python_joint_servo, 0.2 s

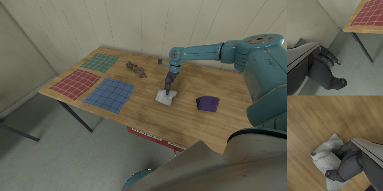R joints 100 58 -114 79 -69 77 -126, 445 -349 851, -63 53 -57, 44 -36 -82, 29, tips 15 25 124, 21 69 125, 4 69 125. L joints 96 75 -89 116 56 -70 65, 515 380 953, 0 0 -100, -95 -30 1, 50, tips 15 -14 124, 21 -79 125, 4 -79 125. Torso joints 264. Base. Head -28 50. Camera 153 -36 1314, 57 -30 -77, -47 -88 0
right.servo_j([1.744, 1.017, -1.983, 1.374, -1.203, 1.349, -2.195])
right.gripper.move(0.029)
right.move_thumb(0.015, 0.025, 0.124)
right.move_index(0.021, 0.069, 0.125)
right.move_middle(0.004, 0.069, 0.125)
left.servo_j([1.681, 1.311, -1.560, 2.026, 0.970, -1.225, 1.132])
left.gripper.move(0.050)
left.move_thumb(0.015, -0.014, 0.124)
left.move_index(0.021, -0.079, 0.125)
left.move_middle(0.004, -0.079, 0.125)
torso.move(0.264)
base.move(0.000, 0.000, 0.000)
head.move(-0.489, 0.874)

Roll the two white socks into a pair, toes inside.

right.servo_j([1.787, 1.058, -2.001, 1.489, -1.316, 1.290, -2.097])
right.gripper.move(0.032)
right.move_thumb(0.015, 0.023, 0.124)
right.move_index(0.021, 0.071, 0.125)
right.move_middle(0.004, 0.070, 0.125)
head.move(-0.491, 0.873)
